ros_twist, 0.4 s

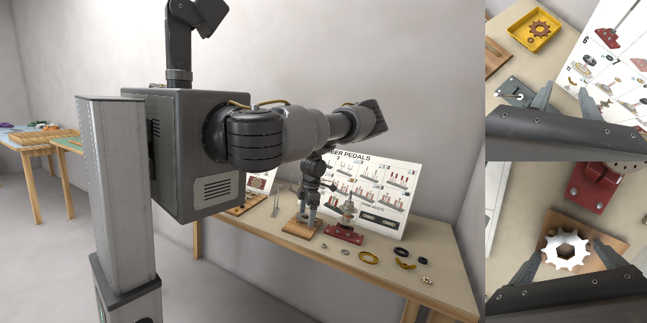R 535 -104 33, 0 0 -100, -62 -79 0, 100. L 490 524 156, 47 40 -79, 65 -76 0, 50. Base. Camera -235 -571 488, 64 72 -27, 76 -65 5

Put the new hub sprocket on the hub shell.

right_twist: {linear: {x: 0.001, y: 0.000, z: -0.001}, angular: {x: 0.00, y: 0.00, z: 0.00}}
right_gripper: {position: 0.070}
left_twist: {linear: {x: 0.000, y: 0.000, z: 0.000}, angular: {x: 0.00, y: 0.00, z: 0.00}}
left_gripper: {position: 0.050}
cmd_vel: {linear: {x: 0.000, y: 0.000}, angular: {z: 0.000}}
